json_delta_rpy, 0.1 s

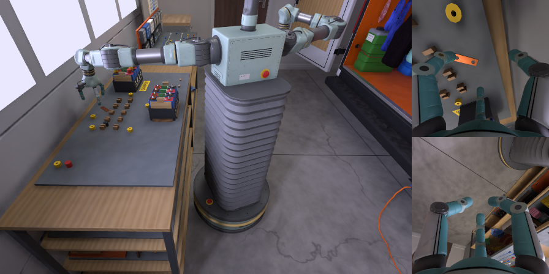R 328 -420 232, 0 0 -100, 33 94 0, 34, tips 0 -25 146, 22 12 147, -22 12 147. L 392 735 88, 9 9 -99, 18 98 10, 104, tips 0 64 147, 50 -29 147, -50 -29 147. Base. Camera -878 526 729, 72 -27 -64, -34 -94 1

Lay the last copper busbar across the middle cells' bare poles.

{"left": {"position": {"x": -0.7, "y": -2.1, "z": -0.6}, "rotation": {"roll": 0.5, "pitch": 0.9, "yaw": -7.2}, "grip": 0.61, "thumb": {"thumb_x": 0.0, "thumb_y": -2.8, "thumb_z": 0.0}, "index": {"index_x": -2.8, "index_y": 1.6, "index_z": 0.0}, "middle": {"middle_x": 2.7, "middle_y": 1.6, "middle_z": 0.0}}}
